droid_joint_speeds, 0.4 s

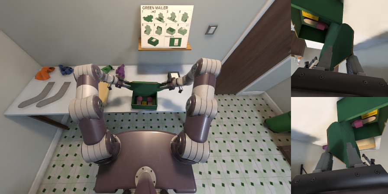R joints 14 56 -1 98 -103 -48 31, 559 -148 982, 33 66 -68, -92 39 -7, 37. L joints 15 47 25 72 -115 -54 42, 572 154 983, 26 -69 -68, 95 30 7, 37. Torso joints 783. Base. Head 0 57. Camera 15 0 1645, 54 0 -84, 0 -100 0

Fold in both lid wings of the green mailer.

[-0.07, -0.28, 0.25, 0.43, 0.99, 0.18, -0.58, 1.00, -0.04, -0.44, 0.40, 0.43, 0.83, 0.35, -0.45, 1.00, 0.000, 0.000, 0.000, 0.000, 0.00, 0.00]
